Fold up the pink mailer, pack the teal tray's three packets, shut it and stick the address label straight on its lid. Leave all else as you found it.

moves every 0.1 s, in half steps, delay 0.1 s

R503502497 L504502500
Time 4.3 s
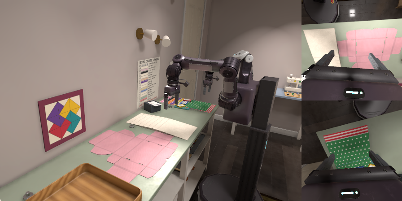C519 R644634715500600500440500420110e720548694 L538605536500600500439500421110e614538512

R506500502 B499502501
B499506501
B499512502
B498519503
B498525504
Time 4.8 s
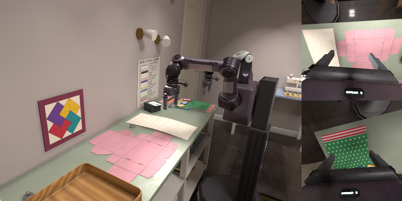C519 R643634713500600500440500420110e718548692 L537605534500600500439500421110e613538510

B497530504
B497536505
B497541505
B497545506
B496549507
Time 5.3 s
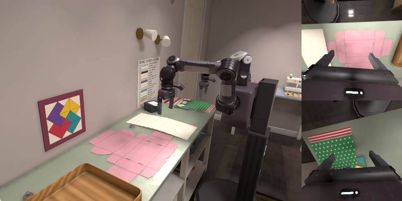C519 R629634695500600500441500419110e706548677 L526605513500600500441500420110e604538494

B496553507
B496557507
B495559508
B495561508
B495563509
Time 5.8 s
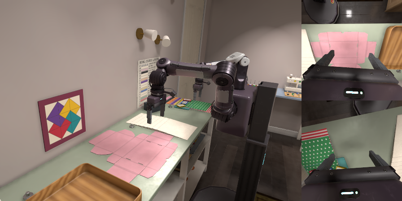C519 R611634670500600500443500418110e687548652 L513605486500600500443500418110e590538466

B495564509
B494565509
B494565509
B494564509
B493562509
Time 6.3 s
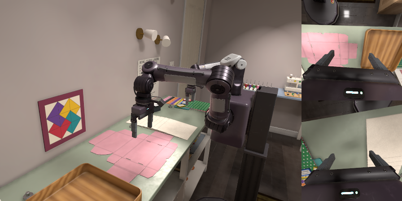C519 R586634634500600500446500416110e666548622 L495605447500600500446500416110e575538433

B493561509
B494558509
L508500497 B495555508
B495552507
B495548506
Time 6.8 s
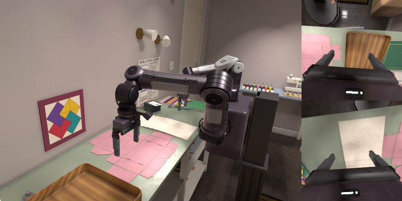C519 R567634604500600500449500414110e647548593 L482605413500600500448500414110e562539401

B496544506
B498539505
B499534504
B499529504
B499523503
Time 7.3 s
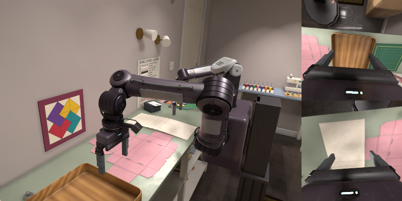C519 R555634582500600500451500413110e635548572 L474605390500600500450500413110e555539377

B500517502
B500511501
hold
hold
hold
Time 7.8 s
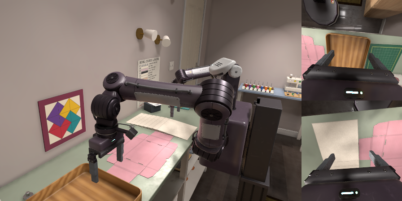C519 R551634576500600500452500412110e631548565 L472606383500600500451500413110e552539369

hold
hold
hold
hold
hold
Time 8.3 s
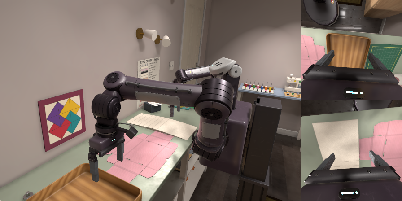C519 R551634576500600500452500413110e631548565 L472605383500600500451500413110e552539369

hold
R505500498 L506500501
R505494498e454488502 L504494500e457488523
R504482500e454476502 L505482498e457476523
R504470500e454464502 L505470498e457464525
R507462499e454456500 L505462498e456456527
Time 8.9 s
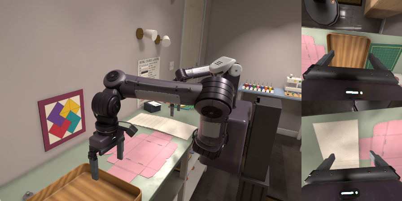C519 R551632576500600500452500413110e630546565 L472604384500600500451500413110e552537369

R507454499e455452498 L505452498e456450531
R506450501e455450498 L505450498e458450532
R504452500e455452498 L505452498e456450531
R505458498500500500500e452454499 L505456498e455452528
R507464499e454456502 L505462498e457456525
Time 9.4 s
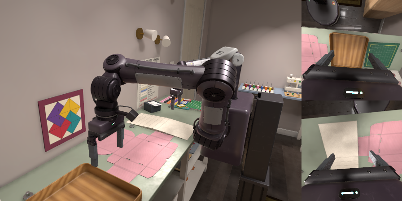C519 R551619576500600500452500412110e631534565 L472591384500600500451500413110e552526370

R506462501e454456502 L505462498e456456527
R506462501e452456501 L505462498e456456527
R507460499e452454501 L505460498e455454528
R507460499e452454501 L505460498e455454528
R507462499e452454501 L505462498e454456526
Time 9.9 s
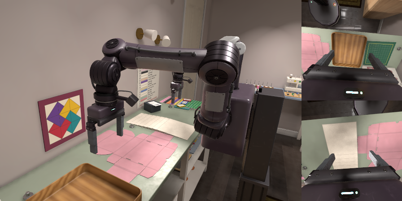C519 R551609576500600500452500412110e631524565 L472581384500600500451500413110e552515370

R506462501e450454500 L505462498e454456526
R506462501e450454500 L505460498e453454528
R505462498e449454502 L505460498e453454528
R507460499e449454502 L505460498e453454528
R507458499e450454500 L505458498e453454528
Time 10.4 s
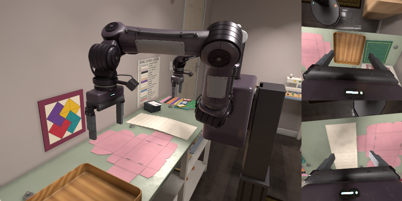C519 R551597576500600500452500412110e631512565 L472569384500600500451500413110e552504370

R507460499e450454500 L505460498e452454529
R507462499e449454502 L505460498e452454529
R506468501e448456504 L505466498e452456525
R506476501e446462505 L505476498e452462520
R506488501e446474503 L506486496e451476522
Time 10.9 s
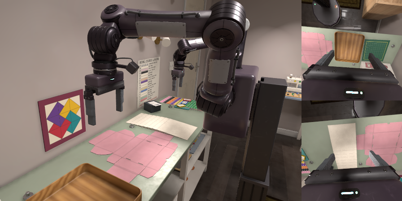C519 R551587576500600500452500412110e631502565 L472558384500600500451500413110e552493369

R507496499
hold
hold
hold
hold
hold
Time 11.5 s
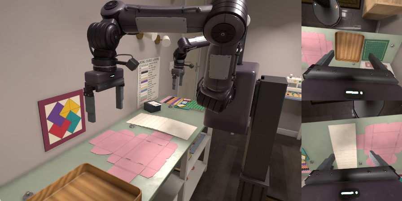C519 R551585576500600500452500412110e631499565 L472557384500600500451500413110e553491368

L506502496502500501500
L505506493504498500500
L505510489509496500500
L506514485513494499500
L505520483515494500500
L505526483518494499500
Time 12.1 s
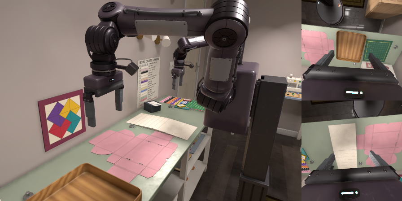C519 R551585576500600500452500412110e631499565 L472559382501600507453507412110e553493365

L505532485522494499500
L506540487527494499500
L505546493528494497500
L504552500529494498500
L502560510532496496500
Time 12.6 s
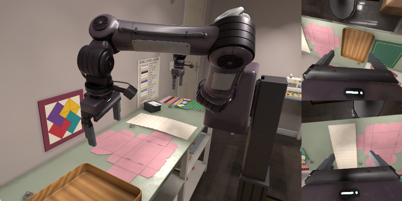C519 R551585576500600500452500412110e631499565 L472570379502595530458528414110e552504354

L501564522533500495500
L501568538534502493500
L499572556535504494500e427590482
L499570572535506494500e420600489
L500568585534510493500e412604501
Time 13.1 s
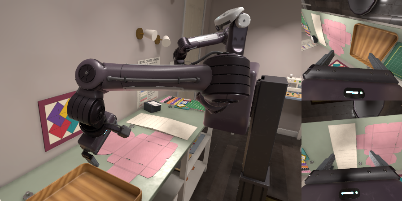C519 R551585576500600500452500412110e631499565 L470588387507580560462558428110e547523345

L499572593529512493500e404606515
L495580596524514495500e399602526
L493592591513516499500e395602541
L495606587504516502500e396606553
L498614584498516506500e400606564
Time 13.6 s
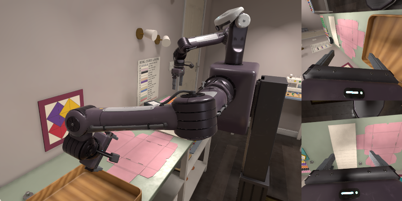C519 R551585576500600500452500412110e631499565 L466609411521561577459577451110e532543346

L500612585492520508500e401594581
L506610586490522509500e403586593
L507600588486526511500e405572607
L513594586484528513500e412562617
L512584582485530515500e418548624
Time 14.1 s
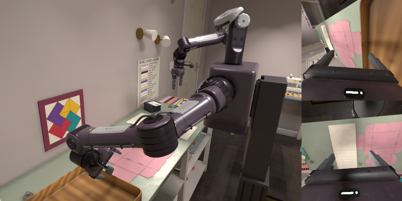C519 R551585576500600500452500412110e632499565 L465640435533567567445571456110e513562361

L513576575481530518500e425536627
L507564569480532520500e435526635
L505556563482534522500e442518638
L502548560481534524500e451510638
L500540555482532522500e459506639
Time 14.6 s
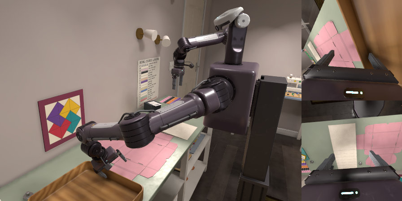C519 R551585576500600500452500412110e632499565 L465658454537581545424555464110e499568383

L496530550483532523500e469502637
L499524548483536523500
L502518545484536521500
L503510543488532519500
L503502543490530518500
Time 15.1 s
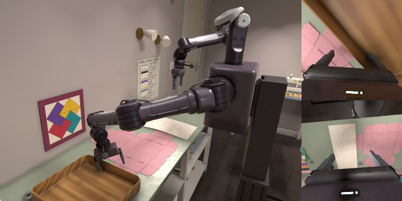C519 R551585576500600500452500412110e632499565 L458666468522596516405525483110e493566405

L505496539490530518500
L505490535491528516500e506492607
L509490530493524512500
L511490524496520509500
L518494519497516507500
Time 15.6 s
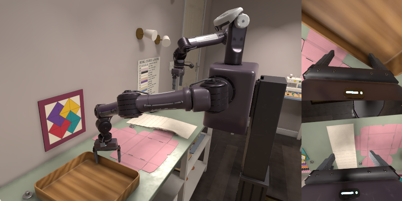C519 R551585576500600500452500412110e632500565 L451665477506600502400506502110e492561419

L524498515498514504500
L528500510500510500500
hold
hold
hold
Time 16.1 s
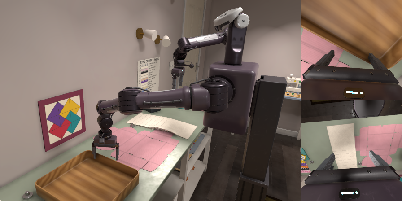C519 R551585576500600500452500412110e632499565 L448663480500600500400500507110e492560422

R507498499
R507498503499502502500
R510496511498506504500
R516494522498508506500
R521494531497510507500
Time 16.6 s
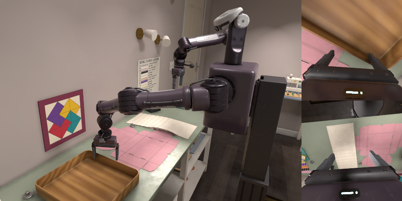C519 R551585578499600499451499413110e633500566 L448663480500600500400500506110e492560422

R526494540496512509500
R531494544493514510500
R538498549493516512500
R544502554493518512500 L540508504
R550508556490518513500e496516514
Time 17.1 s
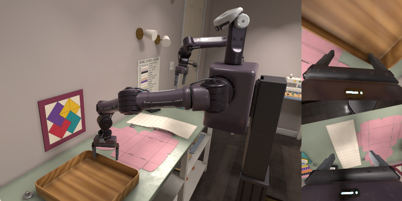C519 R557584589489599494442489419110e644508568 L448663480500600500400500506110e492560422

R550510555490518518500e501520513
R548510551491518520500e504528515
R543512547490518524500e505530513
R534514541488516528500e503528512
R536540527485512524500 L538506503
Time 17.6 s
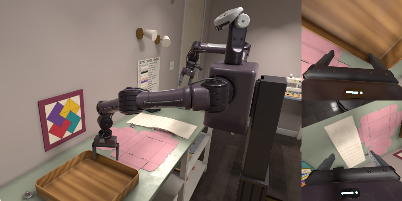C519 R568591603474595484433470432110e656522571 L448663480500600500400500506110e492560422

R546586500479510513500
R539612476477506507500e480590535
R500594476484500517500e472624540
R488614467485496515500e458634541
R483640444485490509500e443652541
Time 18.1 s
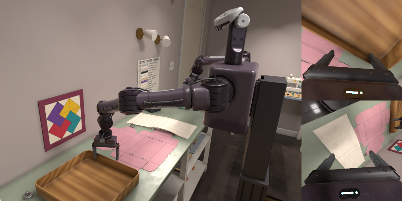C519 R570610607459586469435449443110e659536574 L448663480500600500400500506110e492560422

R462634438490486513500e433674534
R447626422493480512500e415674524
R437616414497474507500e395648515
R430602411499468506500e373618512
R424588410504462506500e358592506
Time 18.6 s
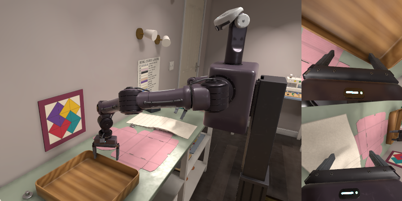C519 R558648591459576450452436441110e647565579 L448663480500600500400500506110e492560422

R425578411509460504500e351570501
R430566415514458504500e350550494
R437566418516454503500e343538486
R436576417513450506500e336534477
R507504505492506503500e472512494 L519512512 B500500500
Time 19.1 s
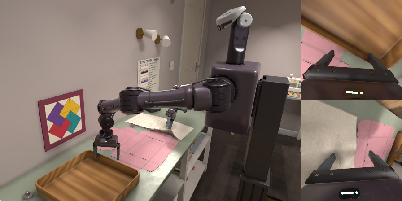C519 R539663574477584450475446420106e622576581 L450662479500600500400500507110e492560423

L504510515499504497500
R519506491476504509497
R512504483
L523498488501502498500
hold
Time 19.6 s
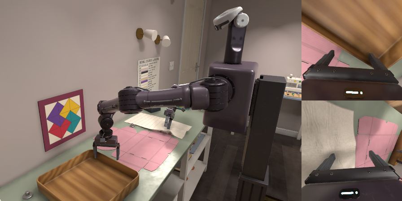C519 R538662577476584451472445421108e624575581 L449663481500600500400500508110e492559422

R512510483
hold
hold
hold
R519512486496502500504 L539506500500484496460
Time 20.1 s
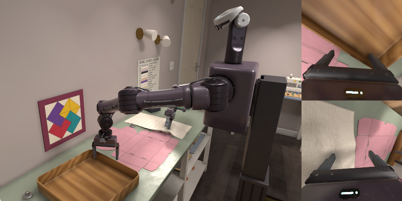C519 R539662576475583450474444421106e624575581 L448663480499600500400499506110e492559422

R527514488 L542506499500462496460
R535514489 L543506497500454496460
R542514490 L542504499502454496500
R543516492 L541506500502454496500
R539512495494502498500 L539504502500454496460
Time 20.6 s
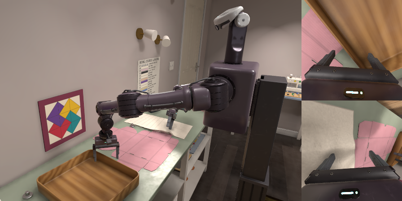C519 R542662576474583450475444421109e629574581 L449663478499600500404499473104e492562418

R532494496 L537504501500454496460
R520472498496500498460 L534502502501454498465
R506442496509482500460 L535502500501452498500
R498426495522466501460e438478512 L534500497501456498460
R500450496517476501460e444486508 L529502499503476499460
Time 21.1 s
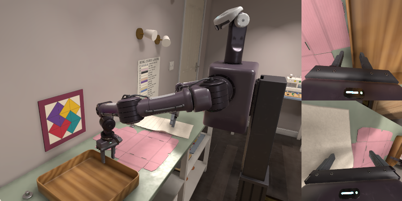C519 R547655576478584450480446418104e632570582 L452663477499600500434499425043e493566414

R503484497506492501460e448502504 L524502504503496497472
R506502496500500500460
R504502500499502502460 L522498510501506498500
R505504498499500502460
R504502495500500500460 L525498502
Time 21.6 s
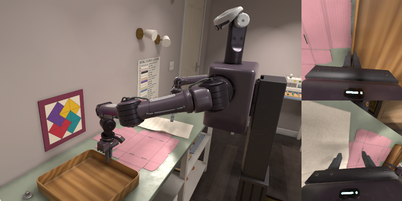C519 R546648576483588455490453412055e631566583 L452663476499600500444500417005e493567412

R504502495500500500460 L529498478501502498500
L532500451500498500500
L530500437500496500500
L526500439e501500492
L517500442498498499500e500498500
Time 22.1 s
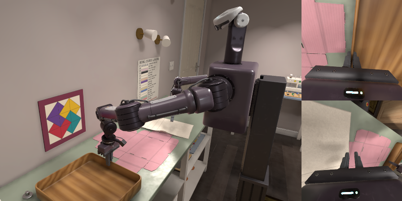C519 R546648576483587455490453412008e631566583 L455663466499600501447500415006e494566402

L503500438498496499500e499500502
L494500434498494499500
L489500434
L494502449
L497502466498498499500
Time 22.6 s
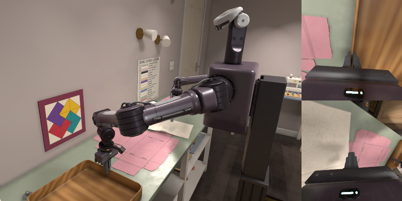C519 R546648576483587455490453412000e631566583 L455663451499600501449501414006e496564388

hold
hold
L503500497
R503502497
hold
hold
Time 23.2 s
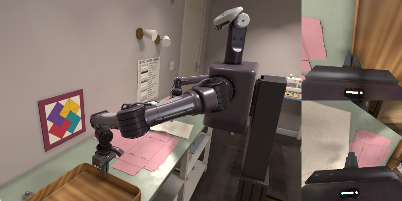C519 R546648576483588455490453412000e631566583 L454663447499600501449500414005e497564386

L507500494
R504502495
hold
R506502496
hold
hold
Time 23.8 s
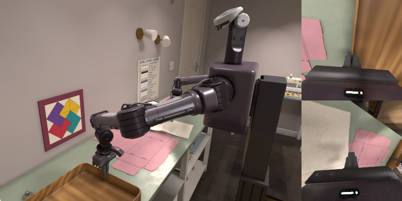C519 R546648575483588455490453412000e631566583 L454663446499600501449500414005e497564386

L506500496500498500514
hold
hold
hold
hold
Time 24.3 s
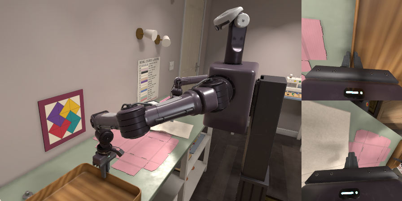C519 R546648575483588455490453412000e631566583 L454663446499600501449500414019e497564386

L503502497
L503486497
L503458497
L514442504500502500500
L536446513500506500500
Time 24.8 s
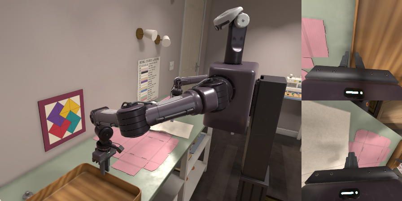C519 R546649575483588455490453412000e631566583 L454659446499600501450500414019e497562385

L553464523500518500481
L569492532498538499500
L576512535498552499500e481508553
L579522534498556499500e483508549
L579526530500556500500
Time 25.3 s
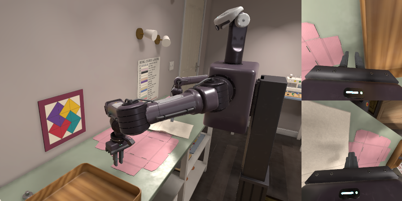C519 R546648575483588455490453412000e631566583 L471652455499600500425500434015e497560384

L580528526501556498500
L580528526499554497500
L580528526498554499500
L580530526500554500500
L576528526500552500500
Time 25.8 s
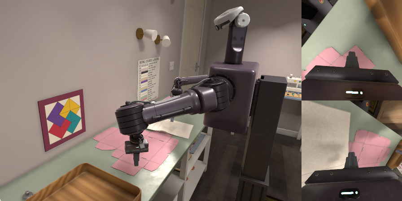C519 R546648575483588455490453412000e631566583 L492660463500600500402500482000e495563391

L557522518500542500500
L530512506500522500500
L512504498
hold
hold
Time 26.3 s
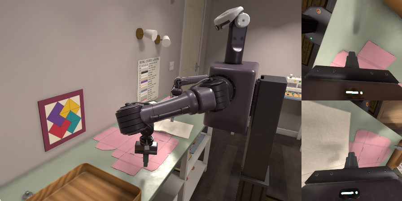C519 R546649575483587455490453412000e631566583 L502663467500600500400500506000e495567397

hold
hold
hold
R501506492504496500500
R503514484509488500500
R502520475515480500500e437508503
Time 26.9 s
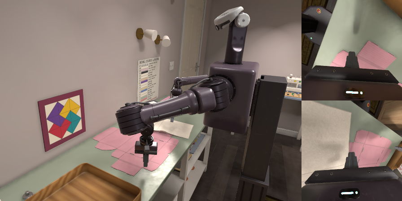C519 R546649574485588456493455411000e631566583 L502663467500600500400500506000e495567397

R502526470522472501500e435498504
R503528469526466500500e429498504 Le493496525
R508530466529460499500e427494503
R513530466530458500500e429492502
R515528470530458502500e432488501
